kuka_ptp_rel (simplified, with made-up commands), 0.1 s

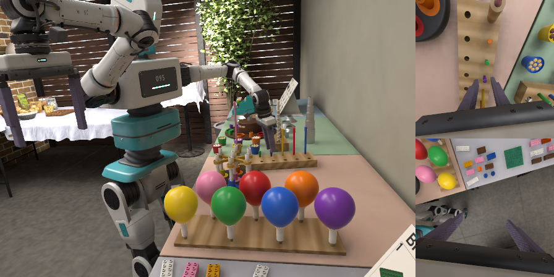R joints 123 -7 83 96 56 96 87, 310 -521 409, 0 0 -100, 0 -100 0, 128. L joints 94 73 -117 109 -108 67 -92, 419 421 79, 11 14 -98, -74 67 1, 36. Torso joints 388. Base. Camera 946 -825 550, -56 78 -29, 82 56 -8

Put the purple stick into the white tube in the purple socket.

R: PTP_REL {A1 -0.16, A2 -0.04, A3 0.14, A4 0.32, A5 0.17, A6 -0.26, A7 -0.13}
L: PTP_REL {A1 0.47, A2 -0.31, A3 -2.04, A4 -0.74, A5 0.29, A6 -2.12, A7 -0.15}
L: GRIP(0.0)
SET_torso({t1 2.2})
